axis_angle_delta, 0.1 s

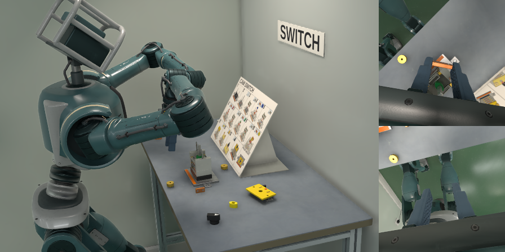R 276 -120 1023, -17 -1 -99, 0 -100 1, 33. L 367 107 979, -19 30 -94, 83 55 0, 30. Base. Camera 29 -1456 1586, 21 91 -35, 97 -25 -7

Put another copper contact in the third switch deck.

right position: 0.0 0.0 0.0
left position: 2.3 -1.4 -0.1; rotation: -0.02 -0.02 1.00 17.8; gripper: 0.1
base: 0.0 0.0 0.0
